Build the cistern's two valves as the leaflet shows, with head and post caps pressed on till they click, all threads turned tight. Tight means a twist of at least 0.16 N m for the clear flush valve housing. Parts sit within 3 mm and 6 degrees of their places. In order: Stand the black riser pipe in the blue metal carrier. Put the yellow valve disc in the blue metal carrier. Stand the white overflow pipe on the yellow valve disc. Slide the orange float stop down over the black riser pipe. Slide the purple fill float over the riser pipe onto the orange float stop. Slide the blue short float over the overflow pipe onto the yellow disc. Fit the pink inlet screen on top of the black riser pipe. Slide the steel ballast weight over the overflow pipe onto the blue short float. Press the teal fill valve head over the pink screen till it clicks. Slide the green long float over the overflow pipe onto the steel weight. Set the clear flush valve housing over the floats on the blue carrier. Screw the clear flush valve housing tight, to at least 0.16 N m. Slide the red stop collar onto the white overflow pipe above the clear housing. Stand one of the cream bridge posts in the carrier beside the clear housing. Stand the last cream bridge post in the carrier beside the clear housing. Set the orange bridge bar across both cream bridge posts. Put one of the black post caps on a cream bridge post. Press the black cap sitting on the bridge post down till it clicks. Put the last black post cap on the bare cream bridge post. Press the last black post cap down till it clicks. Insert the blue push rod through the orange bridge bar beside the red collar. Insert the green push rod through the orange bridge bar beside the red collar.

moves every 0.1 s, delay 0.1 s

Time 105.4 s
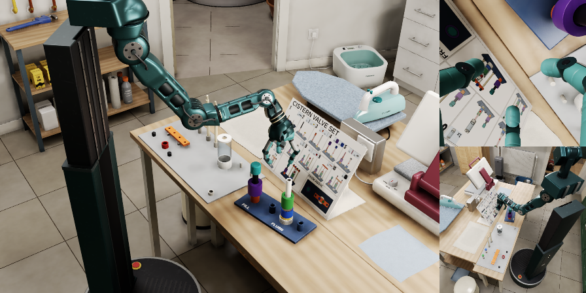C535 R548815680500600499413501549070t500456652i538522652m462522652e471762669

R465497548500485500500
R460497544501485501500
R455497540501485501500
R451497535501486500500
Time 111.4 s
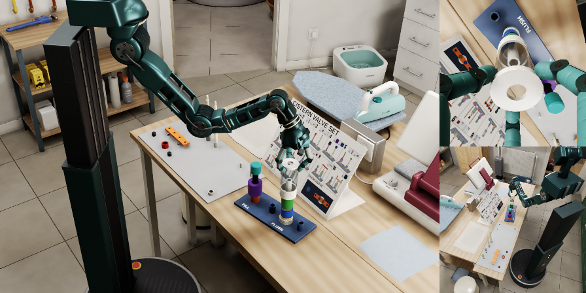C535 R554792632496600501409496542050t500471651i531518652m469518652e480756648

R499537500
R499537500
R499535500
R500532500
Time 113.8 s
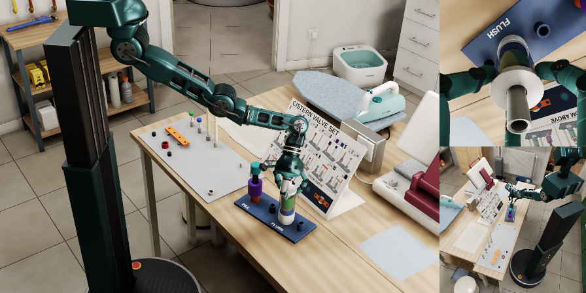C535 R553818631502600504538496592050t500471651i531518651m470518651e497738651

Rt500506499i489493497m511493497
Rt500502499i496497499m504498499
Rt500499500i501500500m499500500
Rt500499500
Rt500498500i501501500m499501500
R500501500t500498500i502501500m498501500
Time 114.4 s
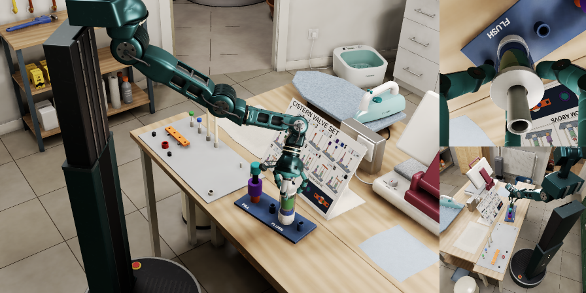C535 R553818631502600504538496592054t500469651i533519652m468518652e497738651

Rt500492500i505503500m495503500
Rt500491500i505503500
Rt500492501i503502501m497502501
Ri500500501m500500501
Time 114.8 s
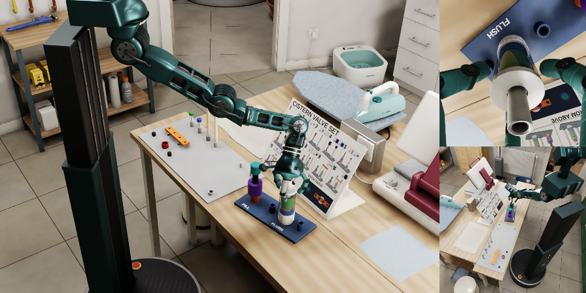C535 R553818631502600504539496592066t500461651i537521652m464521652e497738651

R500500500500499501500
R501501502499490500500m501500500
R502501504499478500500
R500502503503465500500
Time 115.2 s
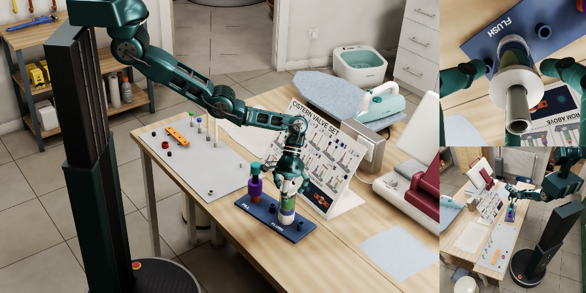C535 R553819632501600503528497596067t500458652i537521653m464521653e496739651

R500500501506455500500
R499500499507449501500
R501500498508447502500
R502500498507447504500
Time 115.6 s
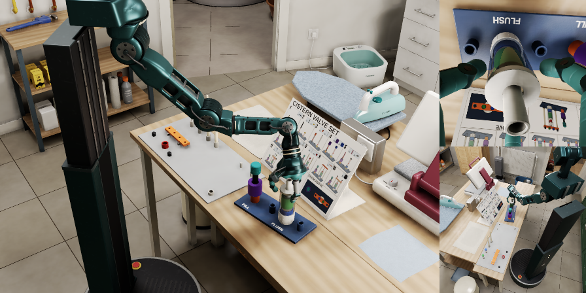C535 R553819632494599511461488591067t500458652i537521653m464521652e485751650

R502500499506448505500t500502500i498499500m502499500
R502500500504455505500t500505500i495497500m504497500
R501500500503466504500
R500500500502481502500t500505500i495497500m504497500
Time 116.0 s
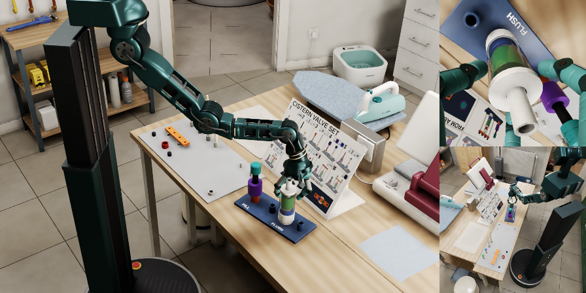C535 R554819632479597510413477543061t500461652i534520653m466519653e485751646

R500500499500495500500t500505500i495497500m504497500
R499500499500508500500t500505500i499500500m504497500
R499500499500520500500t500501500i499499500m501499500
R498501499500534500500t500504499i493496498m506496498
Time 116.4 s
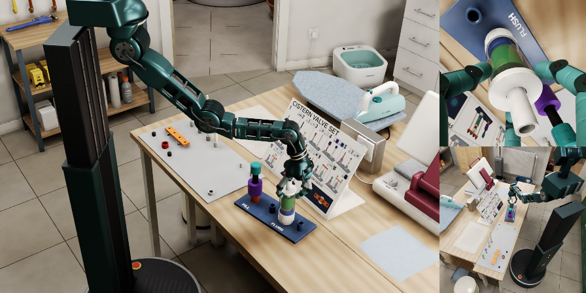C535 R554819632478597510412476541054t500465653i532518653m469518653e486750645

R498501499500546500500t500509497i487492496m512493496
R498501499500552501500t500513496i483490494m516491494
R498500499500553501500
R498500500500553500500
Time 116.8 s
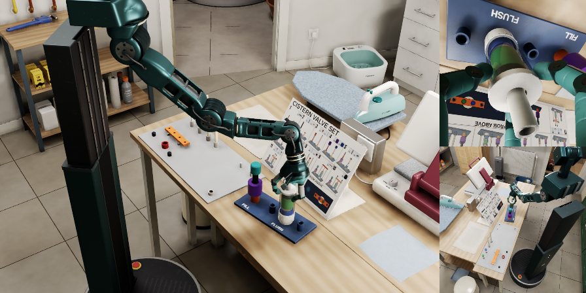C535 R553819632490597522459475588052t500466652i530517653m470517652e487749646

R498500500500552500500
R498500501500552500500
R498500501500553500500
R499500502500553500500
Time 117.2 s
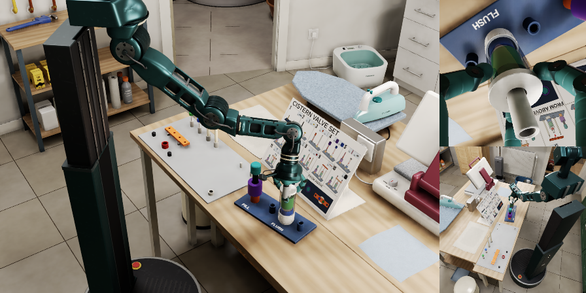C535 R553819632509597522534476591051t500467652i530517653m470517652e490746646

R499500502501552500500
R499500502501552500500
R500500502500552500500
R500500502500552500500
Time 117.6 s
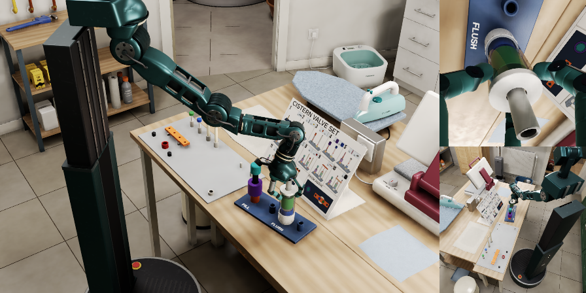C535 R553819632522597510589476539051t500467652i530517652m470517652e492743645

R501500502500553500500
R501500502500553500500
R501500501500552499500
R502500501500552499500
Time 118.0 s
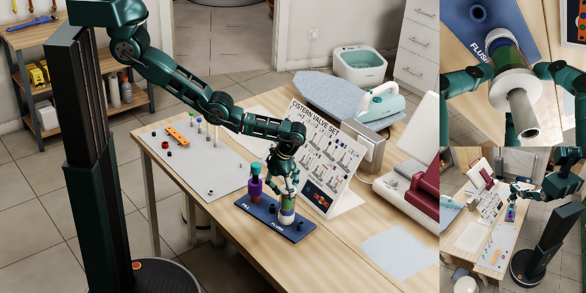C535 R553819633522597491590476464051t500467652i530517652m470517652e494741644

R502500501500553500500
R502500500500553500500
R502500500500552499500
R502500500500552499500
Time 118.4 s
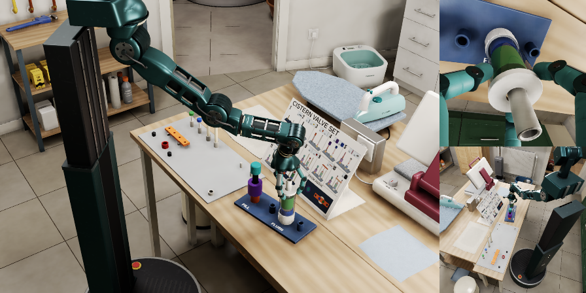C535 R553819633509597478538476411051t500467652i530517652m470517652e492742643

R502500499500553500500
R502500499499553500500
R502500499499552500500
R501500498500552500500
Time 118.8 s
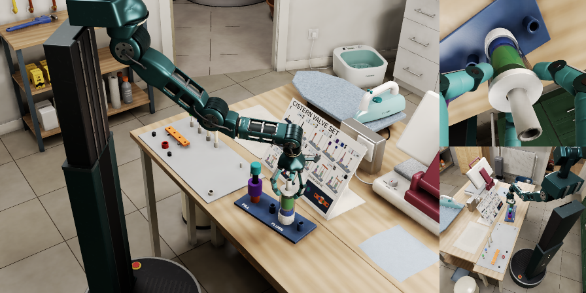C535 R553820633490597478462476411051t500467652i530517652m470517652e489746643

R501500498500553500500
R501500498499552500500
R500500498499551500500
R500500498500543500500
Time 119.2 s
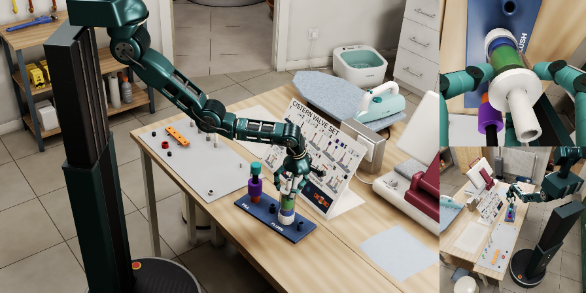C535 R554820632477597491410476464051t500467652i530517652m470517652e487749644

R500500499500533500500
R500500499500519500500
hold
hold
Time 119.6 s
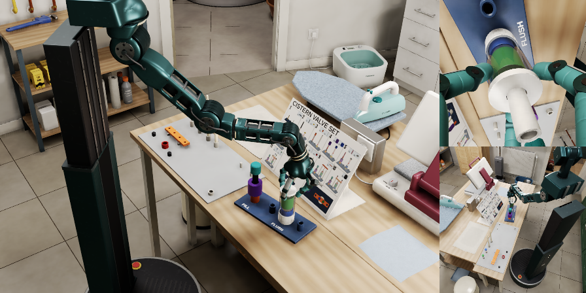C535 R554820632476597501403476503051t500467652i530517652m470517652e486750645

Rt500509497i488493496m512492496
Rt500503499i495497499m505497499
Rt500499500i501500500m499500500
Rt500499500
Rt500498500i501501500m499501500
Rt500498500i502501500m498501500
Rt500495500i505503500m496502500
Rt500494500m495503500
Rm497502500
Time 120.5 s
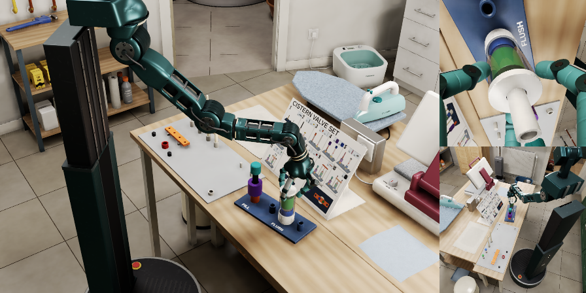C535 R554820632476597501403476503059t500463652i533519653m467519653e486749645

hold
R500500501500499500500
R500500501500491500500
R499500501500480500500
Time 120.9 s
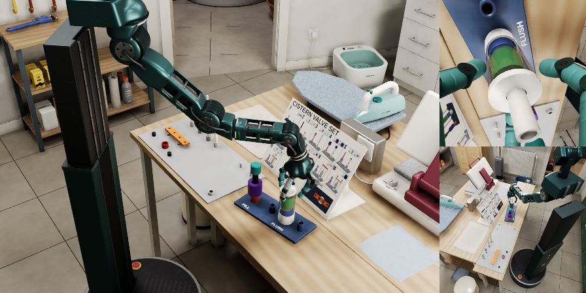C535 R554820632476597501403476502067t500458652i536521653m464521653e486749645

R499500501500466500500
R499500501500455500500
R499499501500449500500
R499499501500447500500
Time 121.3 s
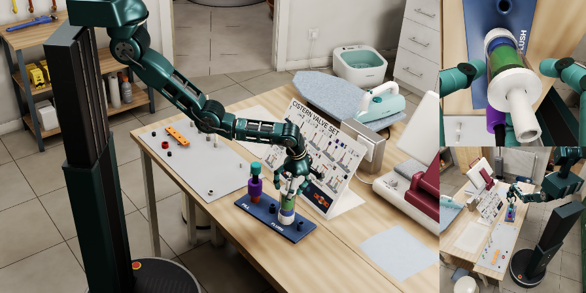C535 R554820632478597489413476457067t500458652i536521653m464521653e487749644

R499500501500447500500
R499500501500448500500
R498500500500448500500
R498500500500447500500
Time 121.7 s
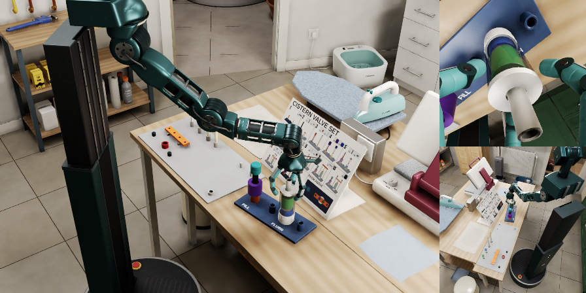C535 R553820633492597477470475408067t500458652i536521653m464521653e489747643

R498500499500448500500
R499500499500448501500
R499499499500448501500
R499499499500447500500
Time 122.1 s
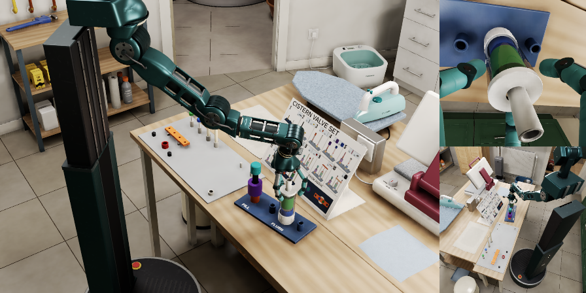C535 R553820632511597478544475414067t500458652i536521653m464521653e492743643

R499500499500447500500
R500500499500448500500
R500500499500448500500
R499500499500448501500
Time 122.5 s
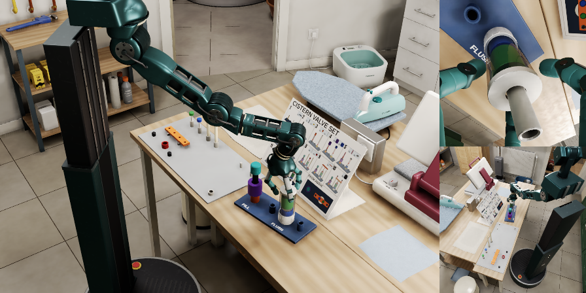C535 R553820632524597493593475472067t500458652i536521653m464521653e493741643

R500500499500447501500
R501500499500447500500
R501500499500448500500
R501500499500448500500
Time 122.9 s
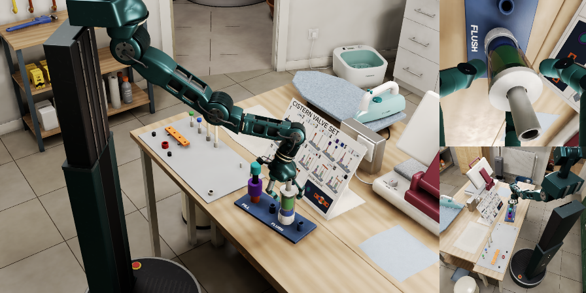C535 R553820632521597512585476546067t500458652i536521653m464521653e493742645

R502499499500447500500
R502500500500447500500
R501501501500448499500
R501500501500448499500
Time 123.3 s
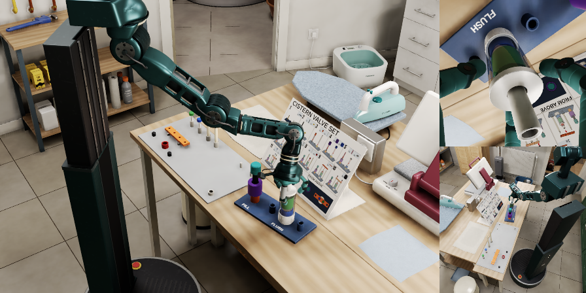C535 R553820632506597524526475593067t500458652i536521653m464521653e491745645

R501500500499448500500
R502500501500448500500
R501500501500448500500
R501500501500449500500t500502500i498499500m502499500
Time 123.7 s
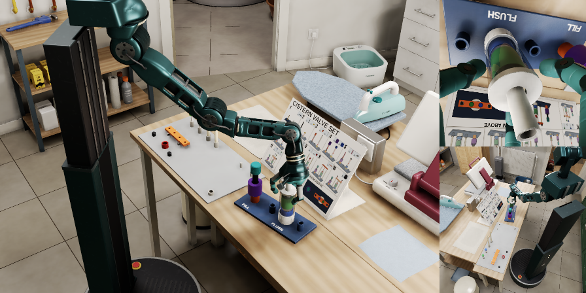C535 R554820632488597521452475584067t500458652i536521653m464521653e488748646

R501500501500456499500t500505500i495497500m505497500
R501500500500467499500
R500500499500482500500t500505500i495497500m505497500
R499500499500495500500t500505500i495497500m505497500
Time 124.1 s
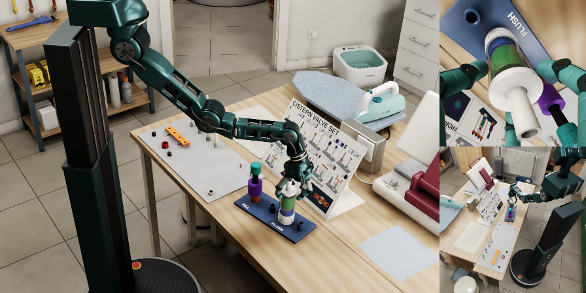C535 R554820632478597509411476538059t500462652i533519653m467519653e487749645

R499500499500508500500t500505500i495497500m505497500
R499500499500520500500t500501500i499500499m500500499
R499501499500534500500t500504499i494496498m507496498
R498501499500546500500t500508497i487493495m513492495
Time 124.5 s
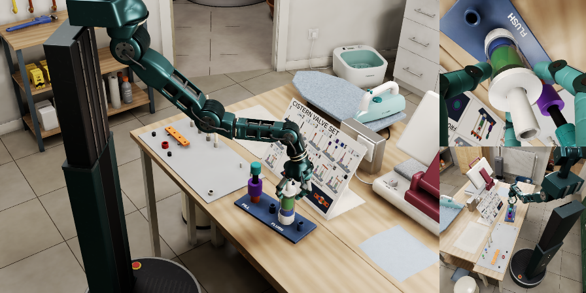C535 R554820632479597511414476546054t500465653i531518653m469518653e487749645

R498500499500552500500t500512496i483490494m518490494
R498500499500553501500t500512496
R498500500500552501500
R498500500500552500500
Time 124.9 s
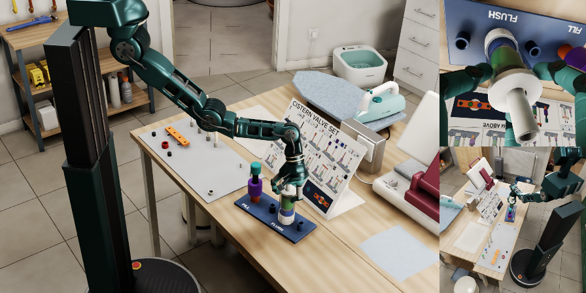C535 R553820632492597523468476591051t500466652i529517652m470517653e488748646

R498500501500553500500
R498500501500553500500
R499500501500552500500
R499500502500552500500
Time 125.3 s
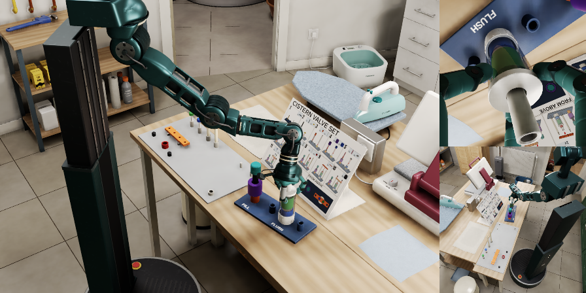C535 R553820632511597522543476587051t500466652i529517652m470517653e491745646

R499500502500552500500
R500500502501553500500
R500500502501553500500
R500500502500552500500
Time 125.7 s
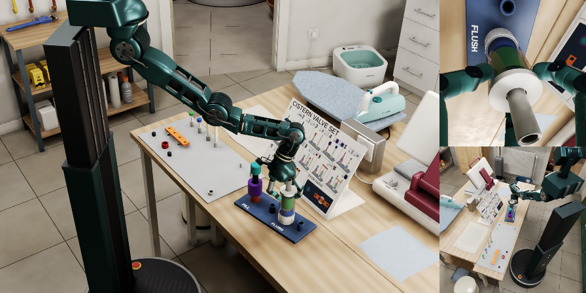C535 R553820632523597507592476531051t500466652i529517652m470517653e493742645

R501500501500552500500
R501500501500553500500
R502500501500553499500
R502500501500552499500
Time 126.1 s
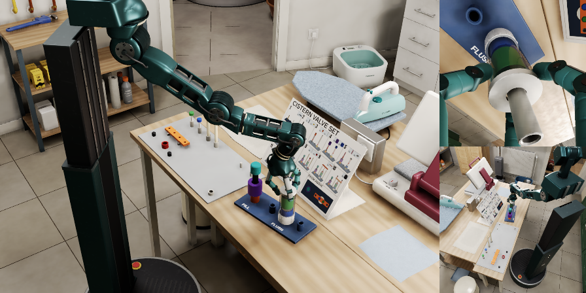C535 R553820633521597488586476456051t500466652i529517652m470517653e494741644

R502500500501552499500
R502500500501553500500
R502500500500553500500
R502500499499552500500
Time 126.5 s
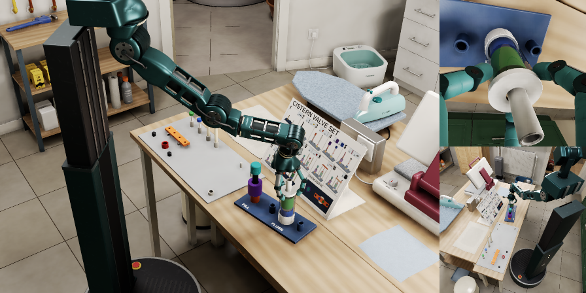C535 R553820633507597477528476407051t500466652i529517652m470517653e492743643

R502500499500552499500
R502500499500552499500
R501500498500552500500
R501500498500553500500
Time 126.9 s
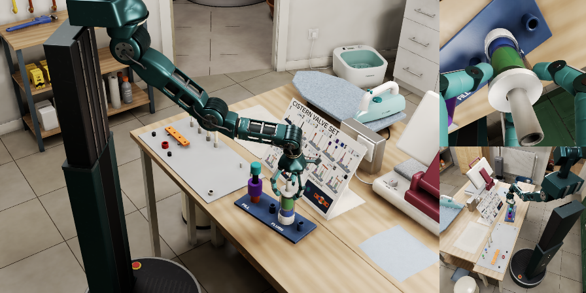C535 R554821633488597479454476415051t500466652i529517652m470517653e489747643

R501500498499553500500
R500500498499551500500
R500500498500543500500
R500500499500533500500
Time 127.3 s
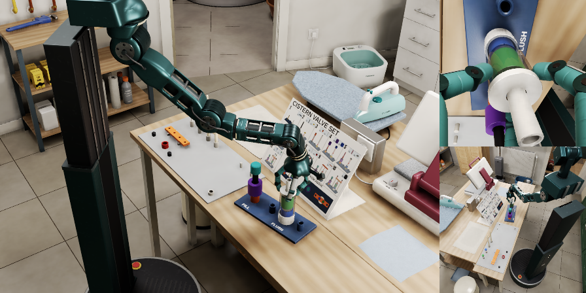C535 R554821632477597493407476473051t500466652i529517652m470517653e487749644

R500500499499518500500
R500500500499506500500
hold
hold
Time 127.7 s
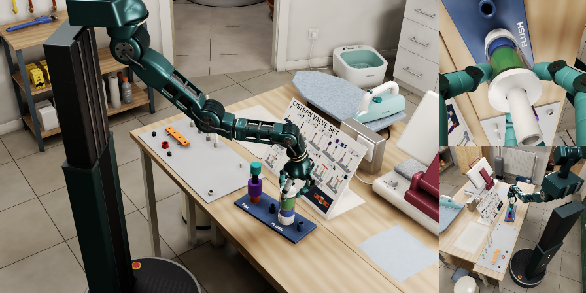C535 R554821632476597501403476503051t500467652i529517652m470517653e487749645

Rt500509498i487493496m513492495
Rt500503499i495497499m505497499
Rt500499500i501500500m499500500
Rt500499500
Rt500498500i501501500m499501500
Rt500498500i502501500m498501500
Rt500495500i505503500m495503500
Rt500495500
hold
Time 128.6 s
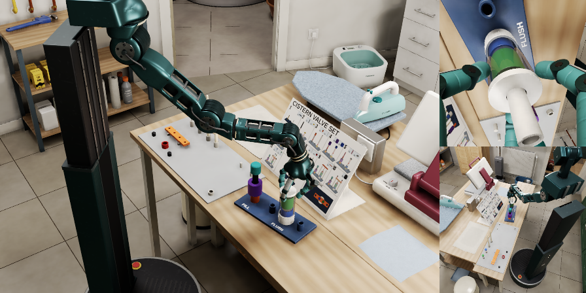C535 R554821632476597500403476503059t500463652i533519653m467519653e487749645

hold
R500500500500499500500
R500500501500491500500
R500499501500480500500
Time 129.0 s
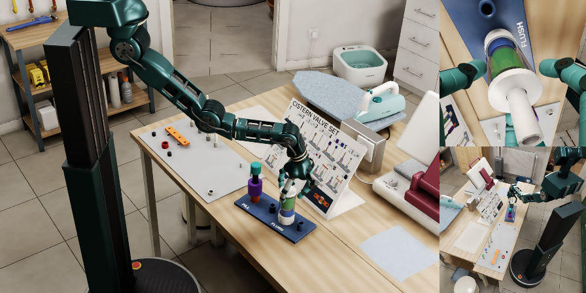C535 R554821632476597500403476502067t500459652i536521653m463521653e487749645

R499499501501466500500
R499500501501454500500
R499500502500449500500
R499500501500448500500
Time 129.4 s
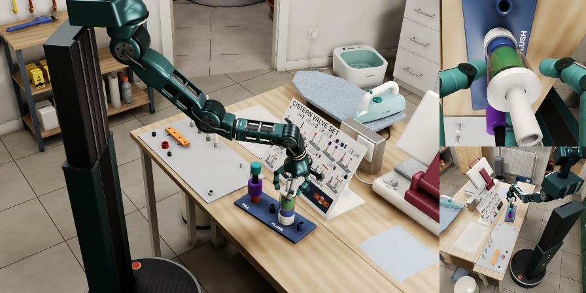C535 R553821632478597489413476457067t500459652i536521653m463521653e487749644

R499500501500448500500
R499500501500447500500
R498500500500447500500
R498499500501448500500
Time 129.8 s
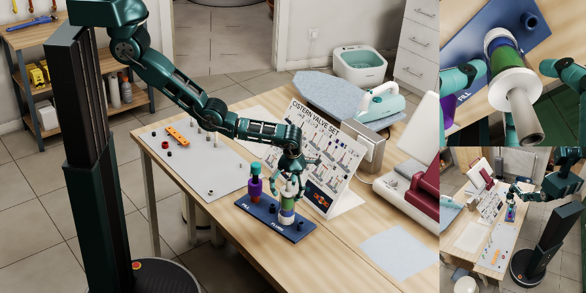C535 R553821633492597476470475408067t500459652i536521653m463521653e489746643

R498500499500448500500
R499500499500448500500
R499500499500448501500
R499500499500447501500
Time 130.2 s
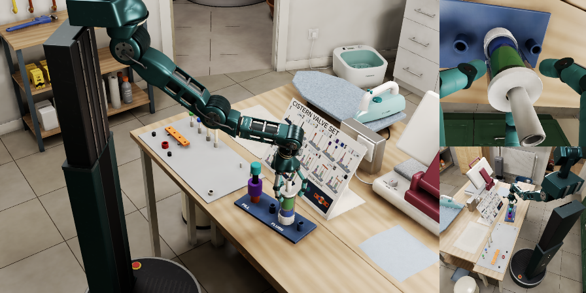C535 R553821633512597478544475414067t500459652i536521653m463521653e492743643

R499499499500447500500
R499499499500448500500
R500500499500448500500
R500500499500447500500
